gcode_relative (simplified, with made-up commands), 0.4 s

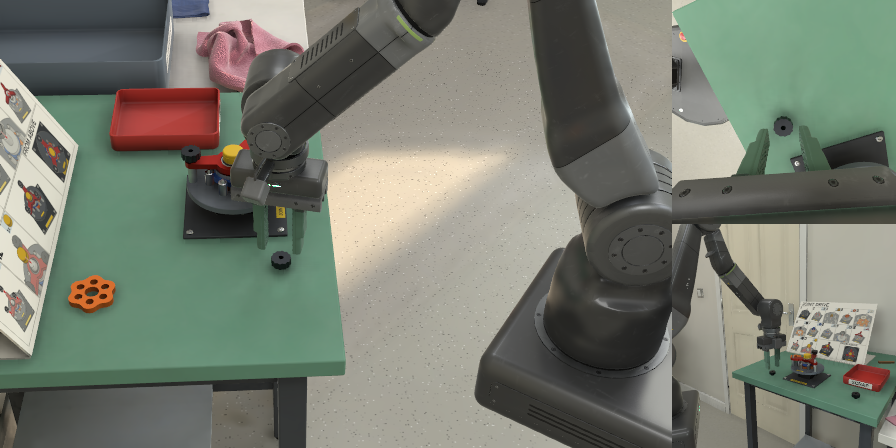R 452 132 885, 0 0 -100, 93 36 0, 34. Base. Camera -81 912 1705, 38 -66 -64, -85 -52 3

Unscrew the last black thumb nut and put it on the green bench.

G91 G1 X7.1 Y-1.6 Z43.7 A0.1 B-0.2 C-49.7 S34.5
